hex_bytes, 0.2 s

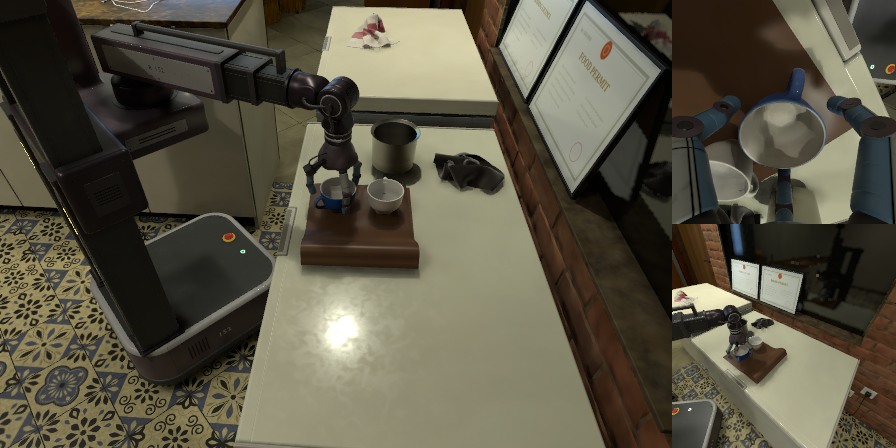R 5 684 845, 0 100 0, -29 0 96, 108, tips 0 -62 147, 54 31 147, -53 31 147. Camera 732, 0 68 73, 100 0 0

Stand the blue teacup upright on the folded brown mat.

8027FF75F8008008003CE800800800800800800800800800
